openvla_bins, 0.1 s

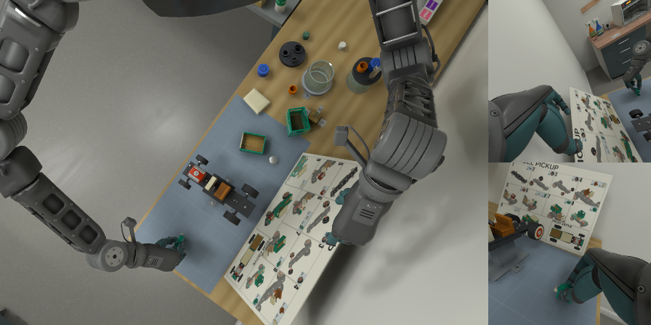R -189 230 962, 17 -13 98, 86 51 -8, 1, tips 15 34 126, 16 58 127, 6 44 74, -10 40 66. L 169 104 626, 0 17 99, 32 -93 16, 35, tips 15 -12 124, 15 -81 125, 7 -44 74, -10 -40 66. Base. Camera 1040, 1 -17 -99

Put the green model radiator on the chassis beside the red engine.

128 128 128 128 128 128 0 128 131 127 128 125 127 128 128 127 128 128 126 128 128 128 128 128 128 94 128 128 128 128 128 128 128 128 128 128 128 128 128 128 128
